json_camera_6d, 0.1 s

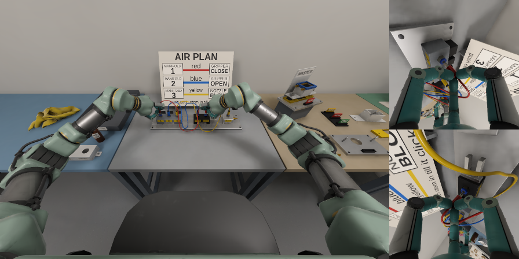R 63 -105 682, -43 7 90, -50 81 -30, 7, tips 0 -13 132, 8 4 131, -11 7 132. L -186 -106 682, 39 1 92, -59 -76 26, 8, tips 0 13 132, 9 -5 130, -11 -7 133. Base. Head 0 46. Camera 516, 0 -69 -72
{"right": {"position": [0.063, -0.105, 0.682], "rotation": [0.751, 0.583, 0.309, -0.503, 0.809, -0.305], "gripper": 0.007, "thumb": [0.000, -0.013, 0.132], "index": [0.008, 0.004, 0.131], "middle": [-0.011, 0.007, 0.132]}, "left": {"position": [-0.186, -0.106, 0.682], "rotation": [-0.705, 0.646, 0.292, -0.592, -0.763, 0.258], "gripper": 0.008, "thumb": [0.000, 0.013, 0.132], "index": [0.009, -0.005, 0.130], "middle": [-0.011, -0.007, 0.133]}, "base": [0.000, 0.000, 0.000], "head": [0.001, 0.803]}

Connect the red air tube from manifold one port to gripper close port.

{"right": {"position": [0.063, -0.101, 0.687], "rotation": [0.750, 0.584, 0.311, -0.503, 0.809, -0.304], "gripper": 0.004, "thumb": [0.000, -0.010, 0.131], "index": [0.008, 0.004, 0.131], "middle": [-0.009, 0.004, 0.130]}, "left": {"position": [-0.186, -0.101, 0.686], "rotation": [-0.704, 0.646, 0.295, -0.592, -0.764, 0.257], "gripper": 0.004, "thumb": [0.000, 0.010, 0.131], "index": [0.009, -0.005, 0.130], "middle": [-0.008, -0.004, 0.131]}, "base": [0.000, 0.000, 0.000], "head": [0.000, 0.803]}
